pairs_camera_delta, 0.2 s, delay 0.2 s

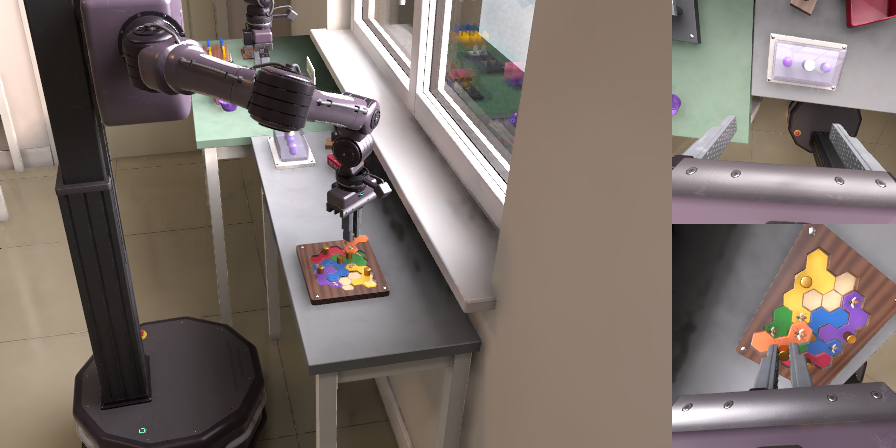R 33 20 1570, 0 84 54, -66 41 -64, 12. L -200 -412 1945, -1 84 54, 25 52 -82, 110. Base. Camera 936, 1 -84 -54

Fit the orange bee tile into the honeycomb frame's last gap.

R: position x=-12 y=+43 z=-63 rotation rx=-0.1 ry=-10.1 rz=-6.1 grip=-12 | L: position x=+0 y=+0 z=-1 rotation rx=+0.0 ry=+0.0 rz=-0.1
